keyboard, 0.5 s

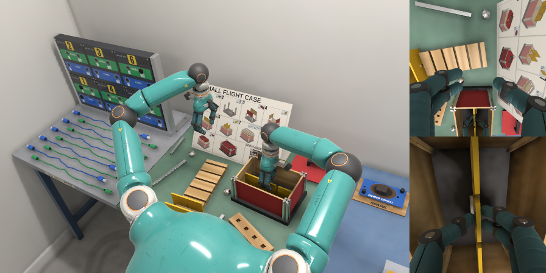R 117 1042 911, -5 100 -8, -56 -10 -82, 6, tips 0 -12 145, 12 11 147, -12 11 147. L -99 876 1086, 0 100 1, 63 0 77, 44, tips 0 31 145, 12 -30 147, -12 -30 147. Base. Camera 1124, -8 65 76, 99 12 0

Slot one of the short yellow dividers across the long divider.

R> a1 r35 s1 z12 thumb 0 -4 0 index 0 5 0 middle 0 5 0 L> a20 s24 q7
